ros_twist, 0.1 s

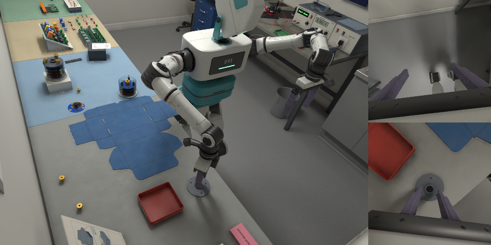R 529 -360 51, 0 0 -100, -56 83 0, 46. L 490 155 235, 0 0 -100, 0 -100 0, 128. Base. Camera 985 -829 948, -59 44 -68, 50 86 11

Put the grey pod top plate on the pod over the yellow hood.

right_twist: {linear: {x: -0.006, y: -0.002, z: -0.001}, angular: {x: 0.00, y: 0.00, z: 0.00}}
right_gripper: {position: 0.046}
left_twist: {linear: {x: 0.000, y: 0.000, z: 0.000}, angular: {x: 0.00, y: 0.00, z: 0.00}}
left_gripper: {position: 0.128}
cmd_vel: {linear: {x: 0.000, y: 0.000}, angular: {z: 0.00}}
